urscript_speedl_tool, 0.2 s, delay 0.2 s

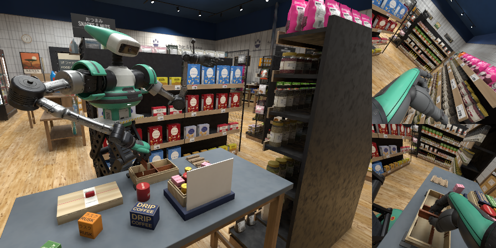R -215 414 867, -10 94 32, 87 -7 48, 0, tips 15 39 124, 24 53 125, 6 54 125, -10 43 56, -22 42 51. L 219 -87 1305, 88 13 -46, -46 -5 -89, 72, tips 15 12 123, 15 -106 124, 6 -43 74, -10 -40 66, -21 -39 60. Base. Camera 518, 0 26 97, 100 -1 0

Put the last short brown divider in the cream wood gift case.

speedl(in_tool([0.000, 0.000, 0.000, 0.00, 0.00, 0.00]), a=5) # right
rq_move(255) # right
set_thumb([0.000, 0.000, 0.000]) # right
set_index([0.000, 0.000, 0.000]) # right
set_middle([0.000, 0.000, 0.000]) # right
set_ring([0.000, 0.000, 0.000]) # right
set_little([0.000, 0.000, 0.000]) # right
speedl(in_tool([0.000, 0.000, 0.000, 0.00, 0.00, 0.00]), a=5) # left
rq_move(65) # left
set_thumb([0.000, 0.000, 0.000]) # left
set_index([0.000, 0.000, 0.000]) # left
set_middle([0.000, 0.000, 0.000]) # left
set_ring([0.000, 0.000, 0.000]) # left
set_little([0.000, 0.000, 0.000]) # left
set_base([0.000, 0.000, 0.00])
